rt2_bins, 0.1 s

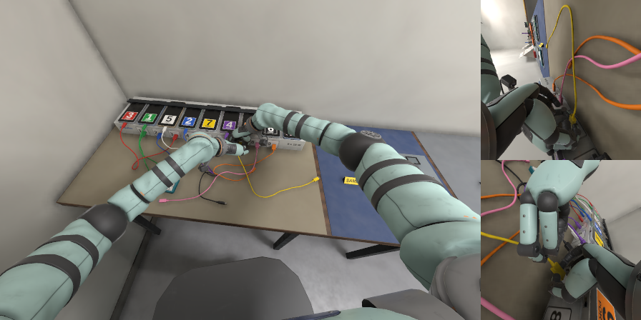R 616 -92 778, 8 -7 -99, 34 94 -3, 4, tips 17 28 90, 17 50 91, 5 37 52. L 574 -73 809, 70 -18 -69, 26 97 0, 19, tips 14 -18 91, 14 -61 92, 5 -37 62. Base. Head -9 46. Camera 150 -12 1331, 57 -10 -81, -15 -99 2

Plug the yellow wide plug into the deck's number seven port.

0 128 128 128 128 128 128 255 128 128 128 128 128 128 128 128 128 128 128 128 128 128 128 195 128 128 128 128 128 128 128 128 128 128 128 128 128 128
